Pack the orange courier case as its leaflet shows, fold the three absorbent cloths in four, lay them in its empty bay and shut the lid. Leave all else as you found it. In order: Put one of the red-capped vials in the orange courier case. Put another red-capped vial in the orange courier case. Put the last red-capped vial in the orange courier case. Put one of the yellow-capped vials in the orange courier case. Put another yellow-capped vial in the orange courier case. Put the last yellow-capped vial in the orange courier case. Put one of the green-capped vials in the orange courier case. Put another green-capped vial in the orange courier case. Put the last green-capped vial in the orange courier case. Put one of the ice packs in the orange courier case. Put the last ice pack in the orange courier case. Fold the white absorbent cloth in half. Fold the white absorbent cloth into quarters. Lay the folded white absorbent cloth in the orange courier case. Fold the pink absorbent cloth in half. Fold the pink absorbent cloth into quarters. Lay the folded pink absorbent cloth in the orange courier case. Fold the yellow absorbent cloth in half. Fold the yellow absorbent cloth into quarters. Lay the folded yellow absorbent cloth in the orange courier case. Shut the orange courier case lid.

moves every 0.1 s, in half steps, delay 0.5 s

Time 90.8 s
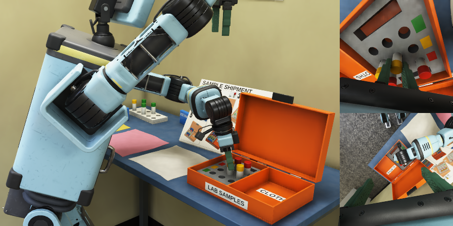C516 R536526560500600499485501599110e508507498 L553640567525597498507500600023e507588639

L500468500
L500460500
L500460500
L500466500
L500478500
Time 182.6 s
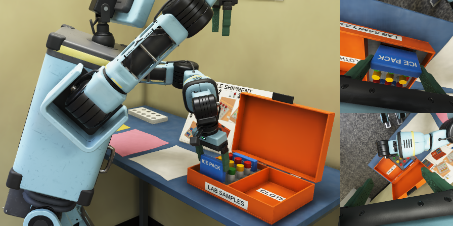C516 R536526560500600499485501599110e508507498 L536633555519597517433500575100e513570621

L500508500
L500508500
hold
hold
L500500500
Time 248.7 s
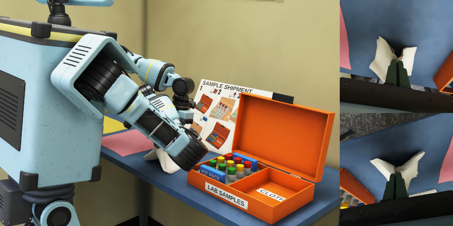C516 R489632601524594522435499576002e515606528 L505633615489599490565500424003e443557648

R521470491502468496500e532454466 L500472504502466496500
R521472491502466498500e524466463 L502472504502466496500
R523472491502466496500 L502474502502468496500e491472510
R525476489500468496500 L502476502502466496500
R527474492500468496500 L502476502500466494500
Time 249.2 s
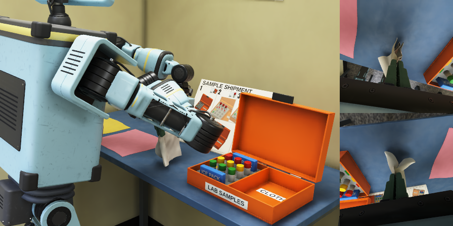C516 R493621599522593528420501561002e526591525 L506622616492599489579499438003e441550652

R527478492500468496500 L502480498500468494500
R527480492502468494500 L504478498500468496500
R529480492502466494500 L504478496502466496500
R529480492500466494500e504486464 L502482494502466494500e494474500
R529482492500468494500e502488468 L502482494500468494500e494472500
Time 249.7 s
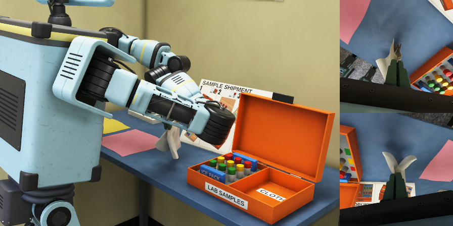C516 R499614597515592535405504532002e531582514 L506615617500599490594496467003e438543655

R529484492500468494500 L504482492500468494500
R529482492500468492500 L505484490500468492500
R531482492500468492500 L505484488500468492500
R535484492498468492500 L507482486500466492500
R535484492498468492500 L509484484500466492500
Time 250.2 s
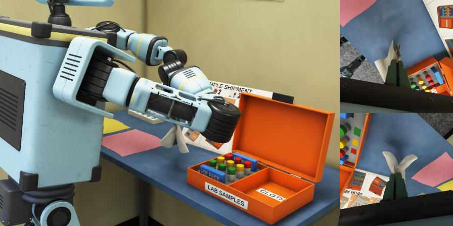C516 R507608594508591540400509501002e532577504 L507609616508599492600492498003e436537656

R532486494500468492500 L507486484500468492500
R528490494501468490500 L507488486501468490500e501476486
R526490494499468490500 L509490486499468490500e501474484
R526490496499468490500 L509490486499470490500
R526494496499472490500 L507492486501472490500
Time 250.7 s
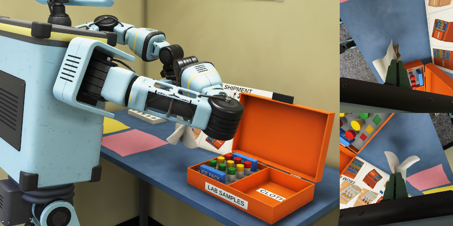C516 R516603592502591542407517468002e533572497 L509604612518598497593484532003e436531654

R524492495500476492500 L507490486500474492500
R516494495500482494500 L505492490500480494500
R510496497500488496500 L502496494500488496500
R506498498
hold
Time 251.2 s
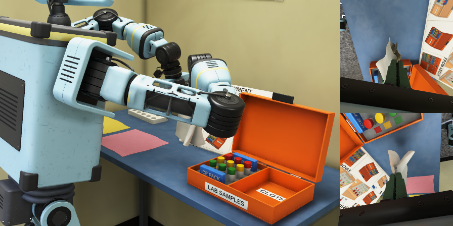C516 R523601591498591541420524444002e533569494 L511601608527596502580477555003e436525650

hold
hold
hold
hold
hold
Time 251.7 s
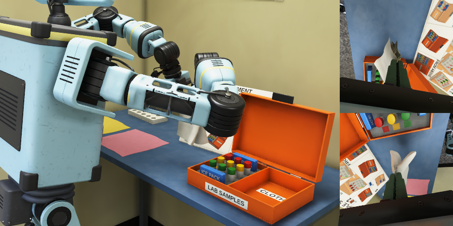C516 R526600590497591541427526437002e533569493 L512600607530595505573474563003e437523648

B500498500
B500495500
B500492500
B499488500
B499485500
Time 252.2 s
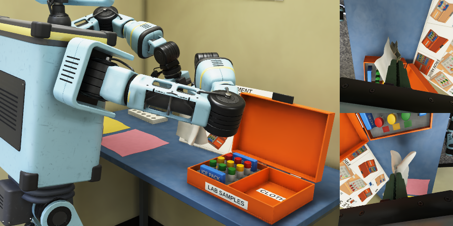C516 R526600590497591541427526437002e533569493 L512600607530595505573474563003e437523648

B499482501
B499479501
B499475500
B499473500
B498471501
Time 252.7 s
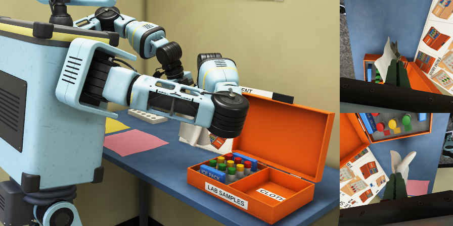C516 R529600586497591541427526437002e536569489 L515600603530595505573474563003e440523644

L500500500 B498468501
B498466501
B499465501
B499464501
B498463501
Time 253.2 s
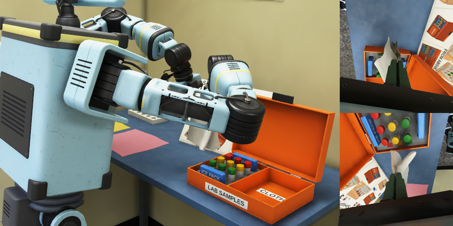C516 R538600575496591541427526437002e545569478 L523600592530595505573474563003e448523633

B498463501
B498462500
B498462500
B498462501
B498463501
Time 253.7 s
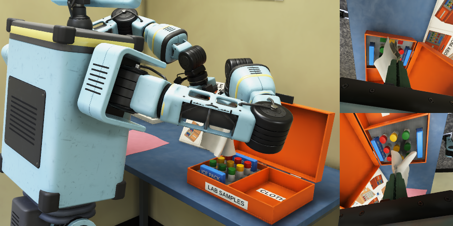C516 R550600560496591541427526436002e557569463 L536600577529595505573474563003e460523618

R500500500 B498464501
B498466501
B499468501
B499469501
B499471500
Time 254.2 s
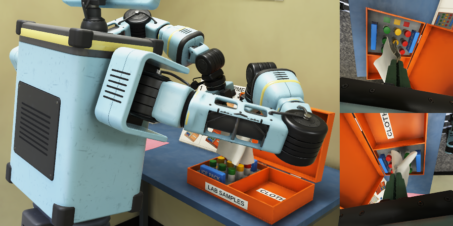C516 R563600544496591541427526436002e570569446 L548600560529595505573474564003e473523601

B498474500
B499477500
B499480501
B499483501
B499486500
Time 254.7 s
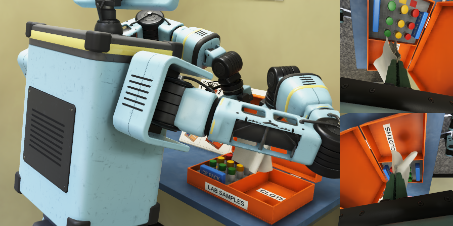C516 R574600530496591541428526436002e582569433 L559600547529595505573474564003e484523587

B500490500
B500493500
hold
hold
hold
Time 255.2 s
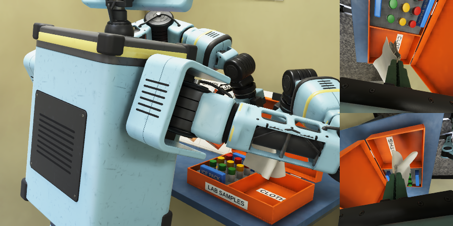C516 R581600521496591541428526436002e588569425 L566600538529595505572474564003e490523579

hold
hold
R498500498 L498500498
R489504489498500502500 L489504489500500502500
R473508478 L473506480498500502500
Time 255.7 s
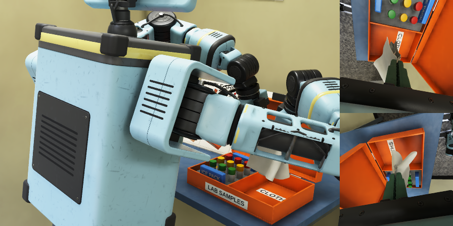C516 R581600521496591541428526436002e589569423 L567600537529595505572474564003e491523578

R456512463496500504500 L454512465496500504500
R441518450494500506500 L441518452494500506500e496490500
R435528446492502508500 L437528446494500508500e500494496
R437538448492502508500 L437538448494500508500e504504494
R450550457494500506500 L448552459496500508500e510514493
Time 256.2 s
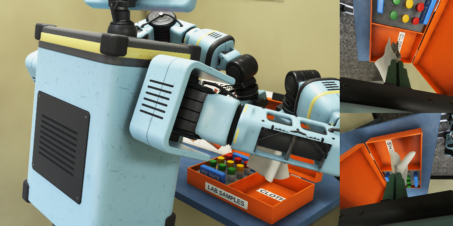C516 R577601517495591540427524436002e589569421 L563601534528596504573476564003e491523578

R464560470496498506500 L464560472496500506500e517522491
R477566483 L479566485
R492564494498500502500 L492564496498500502500
R512552509498500502500 L511552513498500502500
R529538524 L529538526
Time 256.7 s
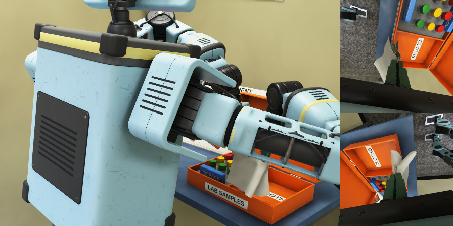C516 R562609505491593535426517435002e586570412 L548610522523597499574483565003e492523577

R538526532 L538526534
R540520536 L540518538
R540516534498500500500 L538516536500500502500e502520504
R538514532498500502500 L536516536498500502500e502522502
R538514532498500502500 L536514534498500502500e502526504
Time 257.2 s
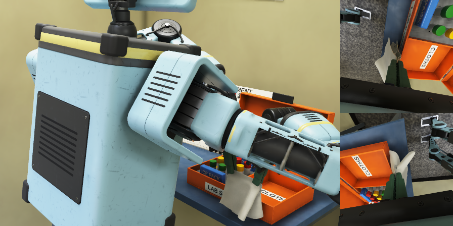C516 R562625506488593533426514435002e584576412 L548625522521598497575486565003e495533577

R538516534498502502500 L536514534498500502500e502528504
R538518532498502502500 L536516536498500504500e504532502
R538514532498500502500 L536514536498500504500e504530498
R533512526 L530514528e506526496
R525508519498500500500 L525508521e504518496
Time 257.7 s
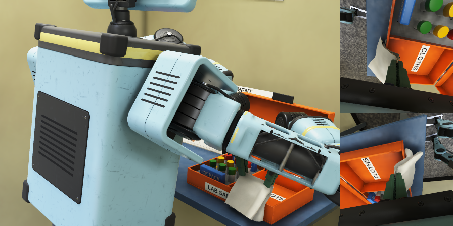C516 R573629515486594532426512434002e586579420 L559630532519598496575488565003e496540578

R513506511 L511504513500500502500e502510498
hold
R500500498
L500500500
hold
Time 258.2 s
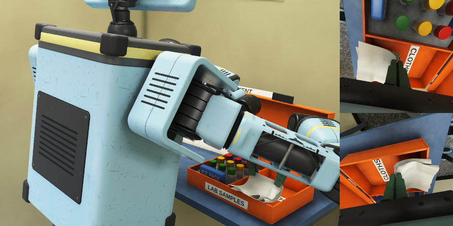C516 R582634523484594530425509434002e587582429 L568634540517598494575491565003e497548578

R502502498 L500502502
R506508504498500502500 L506506506498500500500
R513514511 L513514513498500502500
R517520513496500502500 L517520517
R519522515496500504500 L517522517498498504500
R519522515496500504500 L517522517
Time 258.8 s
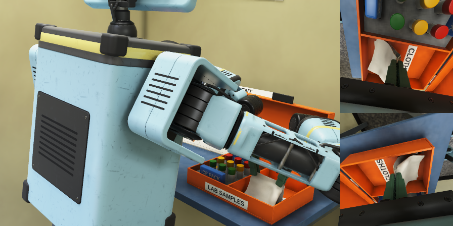C516 R582634524485594531425509434002e587582430 L568634540516598494575492565003e497548578

R519522515496500502500 L517522517498500502500
R517524513 L517522515498500502500
R517522511498502502500 L515522515498500504500
R515522511 L513522513
R514520509498500502500 L513520513498500502500
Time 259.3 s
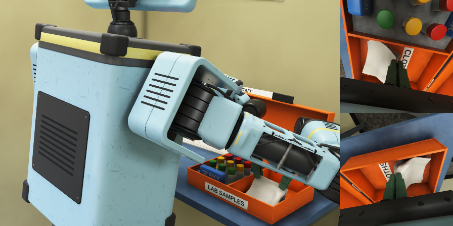C516 R587639528481594528425504434002e586584436 L573639544514599492575495566003e499555576

R514522509 L513520513
R514522509498500502500 L511520513498500502500
R512520509496500502500 L509520511
R510516507 L509518511500498502500
R506510502
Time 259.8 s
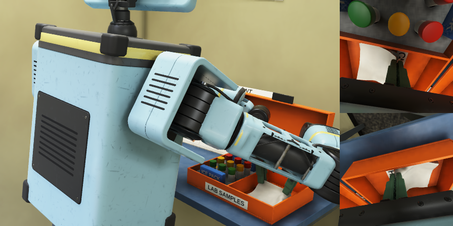C516 R591645531479594526425502434002e585587442 L577645548512599489575498566003e500563571

hold
R502502498 L500500502
hold
hold
hold
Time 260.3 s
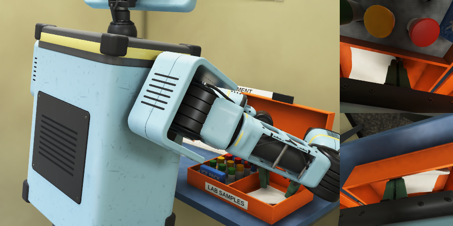C516 R593650534478595524425499434002e584588446 L580650550511599488575500566003e502569566

hold
R500500500500500500512 L500500502500500500511
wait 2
L500498500
hold
R500500500
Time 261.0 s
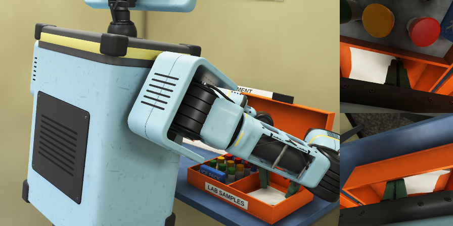C516 R593650534478595524425500434002e584588446 L580650550511599488575500566003e502569566

R500498500 L500498500
R502490502500500500503 L502490500
R504480504 L502480502
R504474504e508482502 L502474504
R502474502500500500513 L502474504500500500516
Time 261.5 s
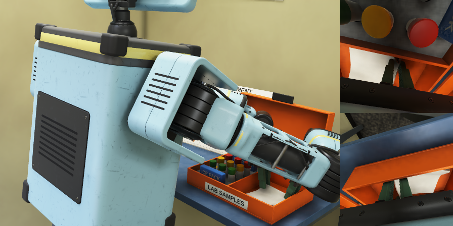C516 R593650533478595524425499434014e584588446 L580650550511599488575500566014e502569566

R500470502 L502472500e502474506
R496466500500500498500 L498466498502502500500e497466512
R492452496502500496500 L492452496504500498500
R486442491 L486442493502500496500
R484440491504500498500 L482438493502500496500
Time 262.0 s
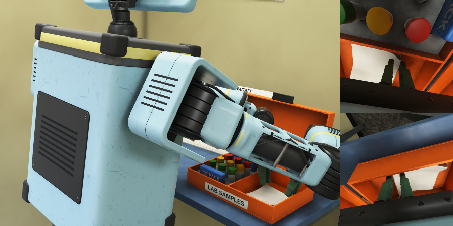C516 R594645534478595524425500434024e586585446 L580646551511599488575500566014e502566568

R486444493504500496500 L484444493502500496500
R488458495 L490458493502500498500
R492474498 L492474496
R496488498500500500500 L496488498e498484502
R500496500 L500498500500500500500
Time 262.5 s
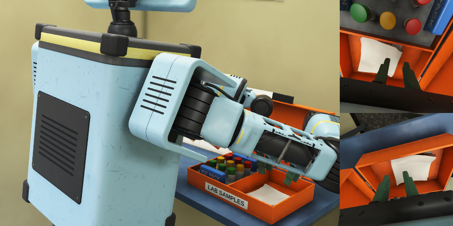C516 R592633533480595526425502434030e588580442 L578633550513599490575497566030e499554575

hold
L500500500
hold
R500500500500500500512 L500500500500500500512
R496500504 L494500508
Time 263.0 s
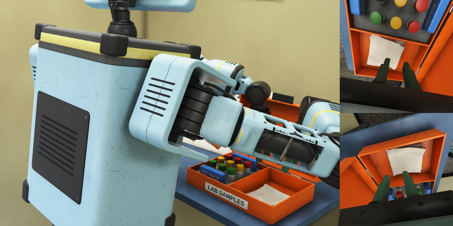C516 R590624532482595527425505434030e589578441 L576625549514599491575495566030e498548577

R487500509 L481500517
R475500517498500498500 L462500532
R467500524496500498500 L445500545
R456502531496500498500 L433500556500500502500e446478561
R448502537494500498500 L424502562e440476563
R444502541494500498500 L422502564498500502500e432482562
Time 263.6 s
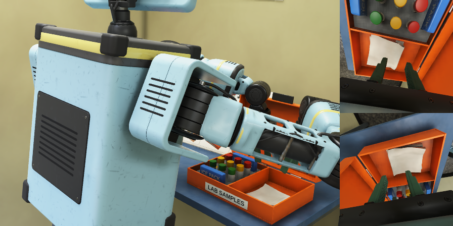C516 R589624532482595527425505434042e589578442 L575625550514599492575495566042e496547580

R439502543494500498500 L422502566498500504500e430488558
R439500545494500498500 L422498566e427486554
R439502543494500498500 L420502565e425490550
R441500543494500496500 L422502566500500502500e421492543
R441500543494500496500 L422500564e422494537
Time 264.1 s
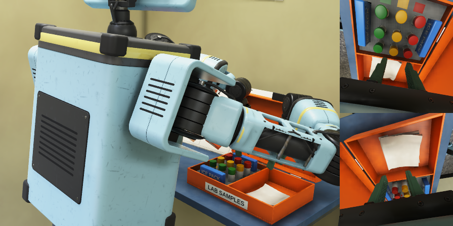C516 R578625541484596523425504434042e587580452 L558625564514599491575495566042e481542597

R439502543494500498500 L420502563498500504500e420496533
R439502543494500498500 L420502563
R441500543494500498500 L422500566
R444502541494500498500 L422502566500500502500
R448500535496500498500 L426502560e425500514
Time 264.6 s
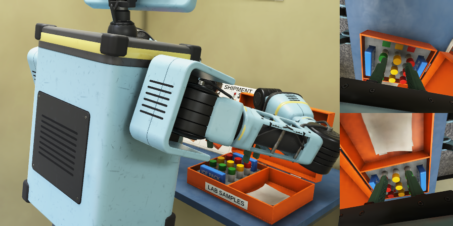C516 R561625553487598518425502434042e582580469 L536625582512599491575497566042e459539610

R458500530496500498500e473490543 L433500554500500502500e433498508
R469500522 L447500543e446504505
R479498517 L464500530500500502500e464502502
R488502507498500500500 L479502517
hold
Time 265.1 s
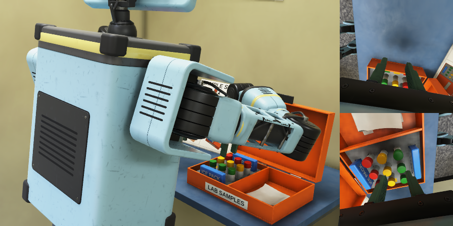C516 R545625564489599512425500434042e574579486 L514625600511599490575499566042e436540616

R500500500
hold
hold
B500501500
B500503500
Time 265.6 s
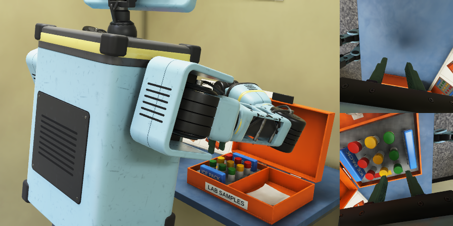C516 R538625569490599510425499434042e570578491 L503625609510599490575500566042e427540617

B500507500
B500510500
L498502502 B500513500
B500516500
B501519500
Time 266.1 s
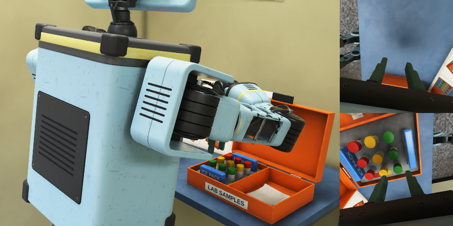C516 R538625569490599510425499434042e570578491 L503625610509599490575500566042e427540618

B501521499
B500524499
B500527500
B500529500
B501531500
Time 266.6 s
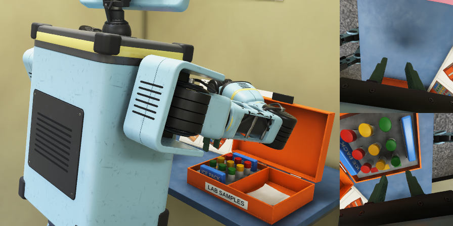C516 R533625575490599510425499434042e565578497 L498625615509599490575500566042e422540624

B501532500
B501534499
B500536499
B500537500
B500537500
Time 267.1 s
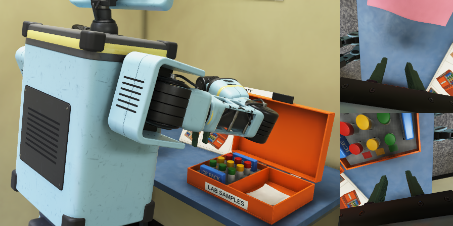C516 R523625587490599510425499434042e555578509 L488625627509599490575500566042e412540635

B501538499
B501538499
B501538500
B500538500
B500538500
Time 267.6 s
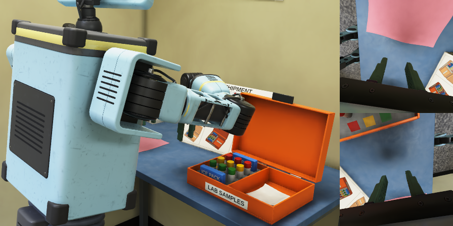C516 R510625602491599510425499434042e542578524 L476625642509599490576500565042e399540650

B501537499
B501536499
B501535500
B500533500
B500531500
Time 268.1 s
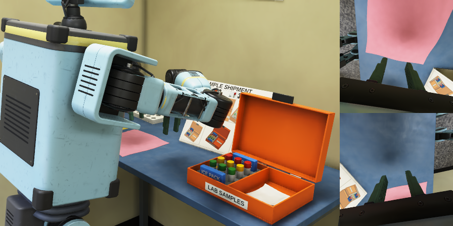C516 R495625619491599510424499434042e528578540 L461625660509599490576500565042e386540667

B500529499
B501527499
B501525500
B500522500
B500519500
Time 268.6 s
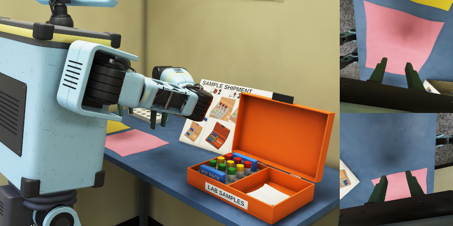C516 R485625632491599510424499435042e516578554 L450625673509599490576500565042e374540681

B500516500
B500513500
B500511500
B500508500
hold
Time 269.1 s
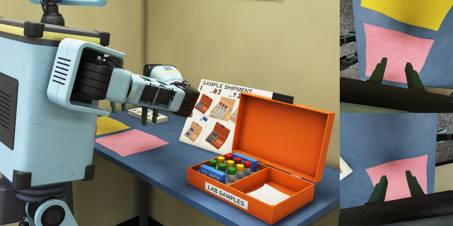C516 R476625643491599510424499435042e507578564 L442626683509599490576500565042e366540691

hold
hold
R502514500 L502514500
R500530502 L500532502e504524502
R500550502 L498552502e506540504
